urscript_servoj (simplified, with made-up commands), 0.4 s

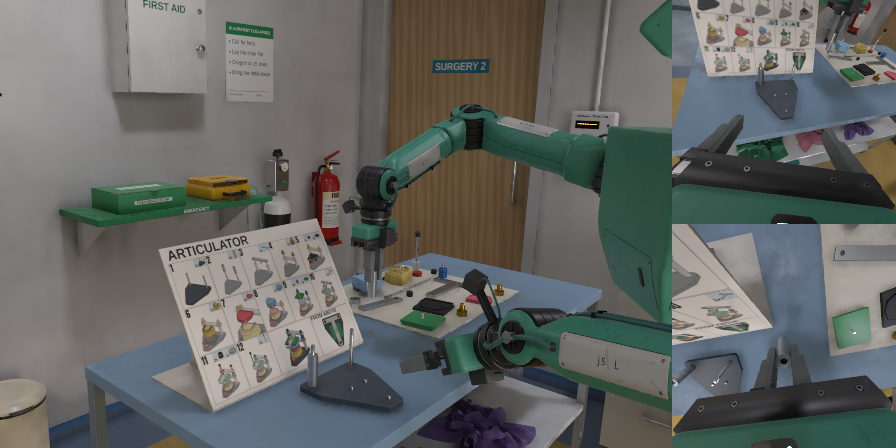R joints 106 43 -117 102 -82 72 -91, 589 -233 154, 0 0 -100, -57 -82 0, 18. L joints 46 78 -70 135 59 -20 8, 466 193 156, 50 -71 -50, -82 -57 -1, 110. Torso joints 702. Base. Camera 537 1056 540, 10 -97 -21, -99 -11 3
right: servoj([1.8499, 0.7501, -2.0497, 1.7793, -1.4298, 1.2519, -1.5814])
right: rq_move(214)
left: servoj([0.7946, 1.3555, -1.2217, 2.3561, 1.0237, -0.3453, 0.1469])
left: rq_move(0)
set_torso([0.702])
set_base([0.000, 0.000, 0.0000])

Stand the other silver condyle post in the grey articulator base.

right: servoj([1.8269, 0.5273, -1.9987, 1.6947, -1.3851, 1.2549, -1.4405])
right: rq_move(255)
left: servoj([0.7929, 1.3555, -1.2221, 2.3558, 1.0210, -0.3437, 0.1477])
set_base([0.000, 0.000, 0.0002])
